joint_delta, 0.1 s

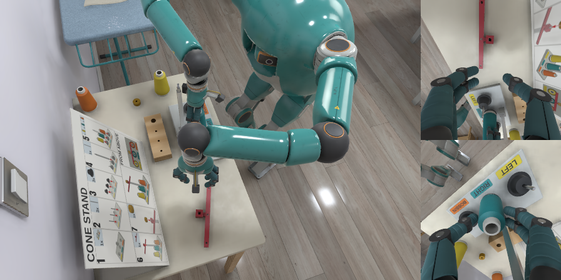R joints 134 37 -89 98 106 -79 50, 449 45 110, 0 0 -100, 80 60 0, 46, tips 0 -32 145, 12 31 146, -12 31 146. L joints 119 66 -78 82 -80 93 4, 594 237 132, -1 1 -100, 78 -62 -1, 42, tips 0 30 145, 12 -29 147, -12 -29 147. Torso joints 352. Base. Camera 784 523 964, -31 -38 -87, -79 61 2

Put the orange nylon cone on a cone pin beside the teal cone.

R514505513495516482495501t500499500i500501500m500500500 L500501500501500500501499t500500500i500500500m500500500 B500500500
